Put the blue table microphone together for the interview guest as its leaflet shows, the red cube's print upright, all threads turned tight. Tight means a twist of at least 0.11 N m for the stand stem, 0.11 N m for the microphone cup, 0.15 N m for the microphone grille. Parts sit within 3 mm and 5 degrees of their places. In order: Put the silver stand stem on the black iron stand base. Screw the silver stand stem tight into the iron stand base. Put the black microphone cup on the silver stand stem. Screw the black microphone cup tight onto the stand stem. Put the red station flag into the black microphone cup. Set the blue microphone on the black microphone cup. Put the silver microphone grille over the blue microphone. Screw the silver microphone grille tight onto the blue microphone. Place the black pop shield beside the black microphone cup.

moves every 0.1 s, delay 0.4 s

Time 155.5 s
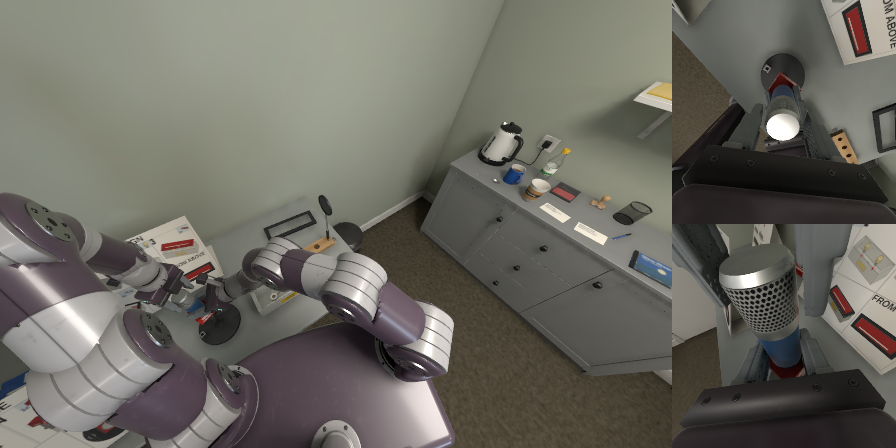C552 R385683308414545476474501597044e472601305 L389663310501600500494500600058e415547282

L501499500500442499500
L501499499500442500500
L502499499500443500500
L502499499500443499500
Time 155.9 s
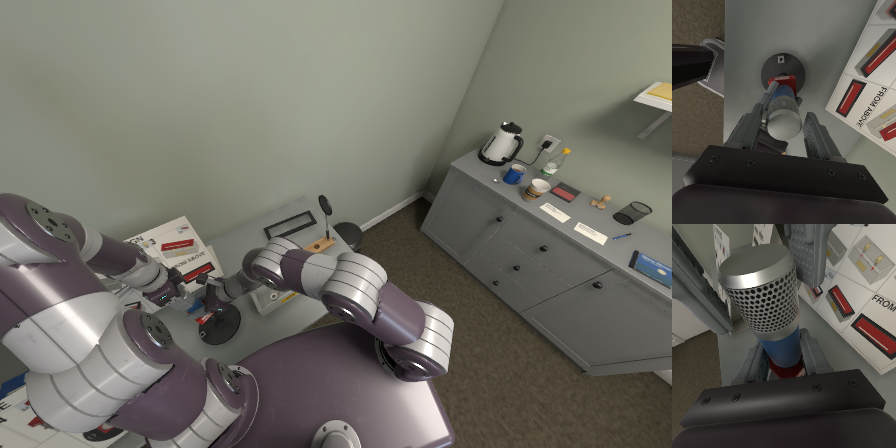C552 R385683308414545476474501597044e472601305 L388663310501600501422500563058e415547282

L501499499500443499500
L501499499500442500500
L501499500500442500500
L502499500500443499500
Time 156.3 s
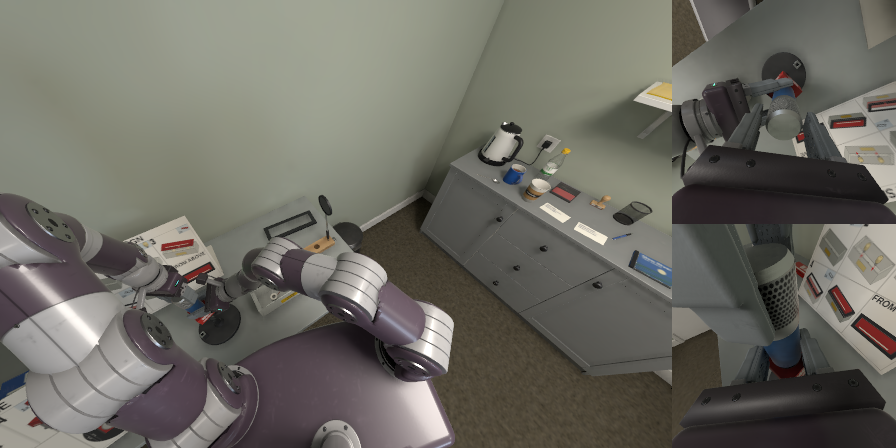C552 R385683308414545476474501597044e472601305 L389663310501600501401501484058e415547282

L502499499500443499500
L501499499500442500500
L501499499500442500500
L501498500500443500500
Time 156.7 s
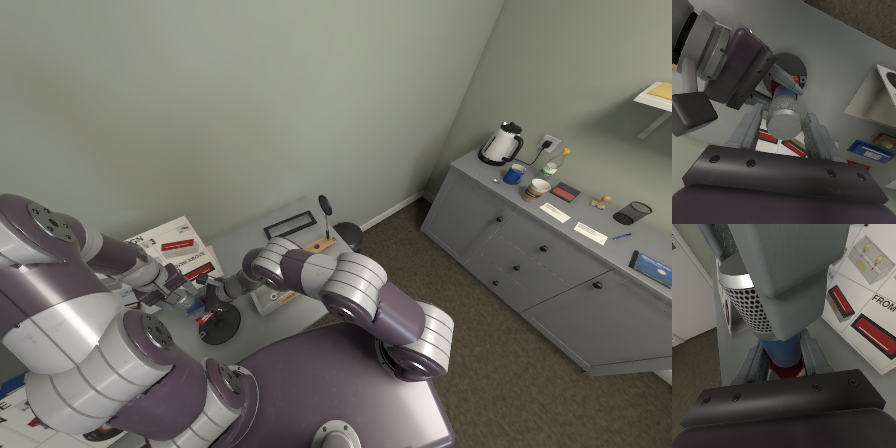C552 R385683308414545476474501597044e472601305 L388663310501600500445501416058e415547282

L501498499500443500500
L502499499500442500500
L502499499500442499500
L501499500501443500500
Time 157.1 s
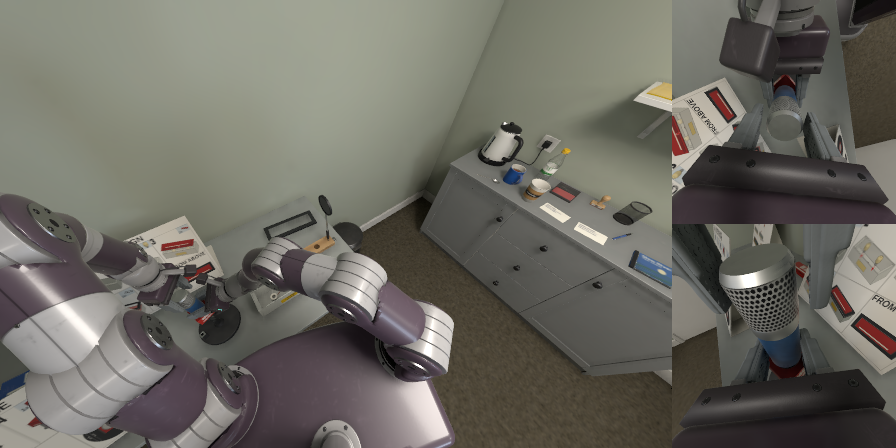C552 R385683308414545476474501597044e472601305 L388663310501600500526500403058e415547282

L501499499500443500500
L502499499500443500500
L502499499500442500500
L501499499500442500500
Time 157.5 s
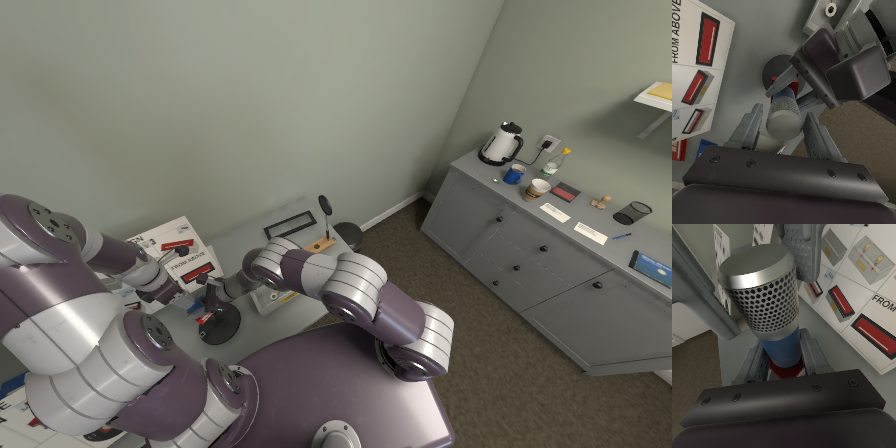C552 R385683308414545476474501597044e472601305 L388663310501600500589499454058e416547282

L501499499500455500500
L501499499500478500500
L502499500500494500500
hold
